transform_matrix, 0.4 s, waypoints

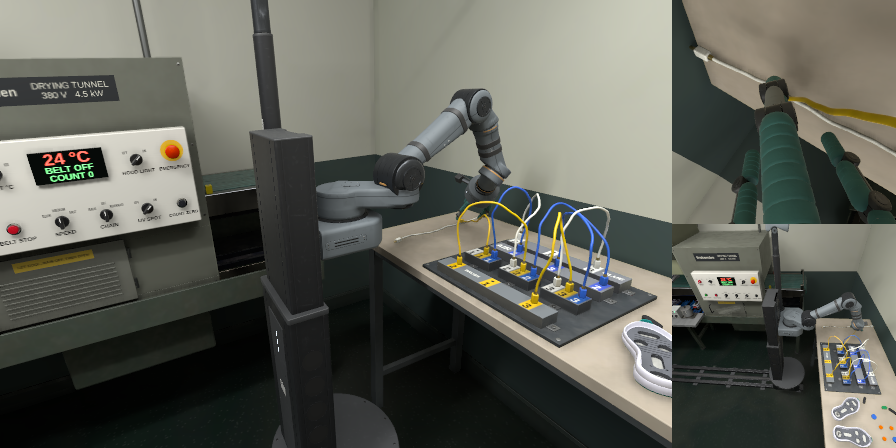R 660 130 926, 34 66 -67, -31 -60 -74, 78. Base. Camera -355 -874 1385, 39 86 -34, 90 -43 -5
matrix: 0.886 -0.314 0.343 0.660 -0.465 -0.595 0.656 0.130 -0.002 -0.740 -0.673 0.926; gripper: 0.078
base: 0.000 0.000 0.000

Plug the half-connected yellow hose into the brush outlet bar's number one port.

matrix: 0.884 -0.303 0.355 0.673 -0.467 -0.576 0.671 0.153 0.001 -0.759 -0.651 0.910; gripper: 0.034
